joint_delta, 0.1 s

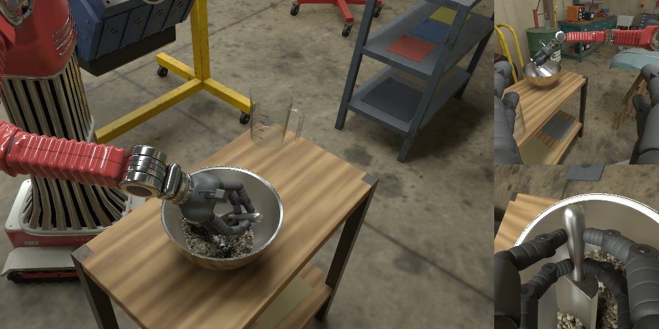R joints 25 79 -20 75 -79 43 -81, 586 -659 142, 75 10 -66, -29 -84 -46, 13, tips 18 -15 144, 18 13 144, -18 12 144, -18 -10 143. L joints 60 20 -17 91 -61 86 -132, 499 43 416, -26 -96 -7, -97 26 0, 126, tips 18 74 147, 18 -74 147, -18 -74 147, -18 74 147. Torso joints 389. Camera 513 -1221 828, 10 72 -69, 100 -8 6

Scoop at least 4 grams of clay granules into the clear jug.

R592453477437464604510487t500529484i500457470m500458468r500538471
